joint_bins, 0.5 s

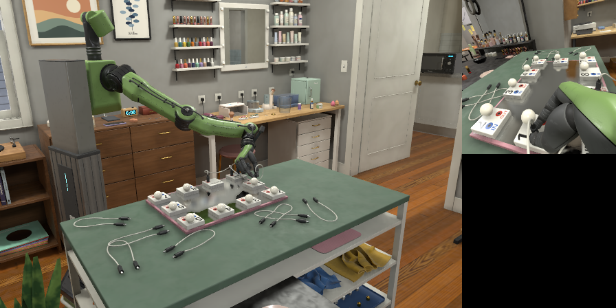R joints 24 56 35 -96 167, 228 -773 895, -13 -66 -74, -98 21 -2, 1, tips 14 35 124, 16 57 125, 7 44 66, -10 42 59. Torso joints 725. Base. Camera -920 -1585 1415, 74 60 -29, 63 -78 -2

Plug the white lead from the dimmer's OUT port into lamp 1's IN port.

129 127 126 130 128 0 128 130 128 128 127 128 128 128 128 128 128 128 128 128 128 128
